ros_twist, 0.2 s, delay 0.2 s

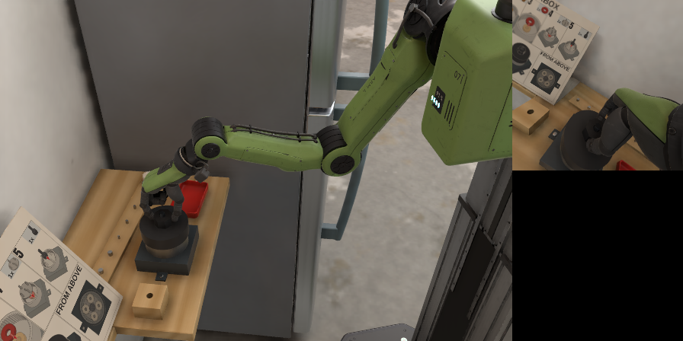R 622 -188 125, 6 11 -99, 97 -26 3, 20, tips 15 22 124, 15 70 125, 6 43 68, -10 40 60. Camera 570 655 951, -14 -75 -65, -98 19 -1

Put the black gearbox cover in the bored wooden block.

twist: {linear: {x: 0.000, y: 0.003, z: 0.115}, angular: {x: -0.12, y: 0.02, z: 0.10}}
gripper: {position: 0.005}
thumb: {thumb_x: 0.000, thumb_y: 0.000, thumb_z: 0.000}
index: {index_x: 0.000, index_y: 0.000, index_z: 0.000}
middle: {middle_x: 0.000, middle_y: 0.000, middle_z: -0.007}
ring: {ring_x: 0.000, ring_y: 0.000, ring_z: 0.000}
